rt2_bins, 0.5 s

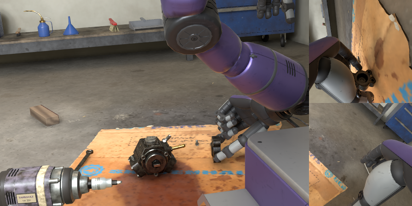R 878 -142 456, 0 0 -100, 100 0 0, 168, tips 26 -19 216, 37 182 218, 7 183 219, -22 184 213, -49 181 180. L 774 94 46, 13 76 -64, -98 18 0, 52, tips 26 -28 218, 26 -135 220, 11 -76 129, -17 -73 112, -37 -69 103. Camera -415 474 598, 95 -14 -30, -16 -98 -6

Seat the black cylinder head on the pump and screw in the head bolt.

0 128 128 128 128 127 128 0 128 128 128 128 128 128 128 128 128 128 128 128 128 128 128 128 130 129 79 137 127 176 128 128 128 128 128 128 128 128 129 128 129 130 128 128 129
